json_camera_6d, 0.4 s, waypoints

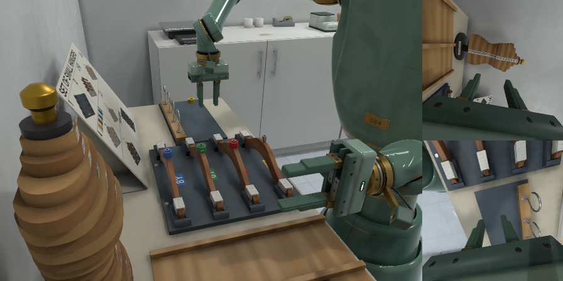R -9 -117 1004, 0 87 49, -96 14 -25, 36. L 115 70 488, -96 13 -24, 1 -87 -49, 52. Base. Camera 487, 0 -87 -49
{"right": {"position": [-0.009, -0.117, 1.004], "rotation": [0.290, 0.470, -0.834, -0.957, 0.140, -0.254], "gripper": 0.036}, "left": {"position": [0.115, 0.070, 0.488], "rotation": [0.271, 0.472, -0.839, 0.005, -0.872, -0.489], "gripper": 0.052}, "base": [0.000, 0.000, 0.000]}

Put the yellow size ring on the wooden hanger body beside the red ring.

{"right": {"position": [-0.054, -0.174, 1.147], "rotation": [0.290, 0.470, -0.834, -0.957, 0.140, -0.254], "gripper": 0.036}, "left": {"position": [0.115, 0.070, 0.488], "rotation": [0.272, 0.472, -0.839, 0.005, -0.872, -0.489], "gripper": 0.052}, "base": [0.000, 0.000, 0.000]}
